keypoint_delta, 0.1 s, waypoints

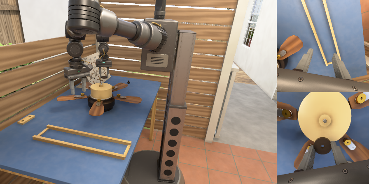R -231 445 1334, 0 100 0, -99 0 -12, 40. L -277 370 859, 0 100 0, -71 0 -70, 48. Base. Camera 1436, 2 39 92, 100 -6 0

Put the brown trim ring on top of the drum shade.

R489505454492499499511500501 L500500500501500498501500498 B500500500
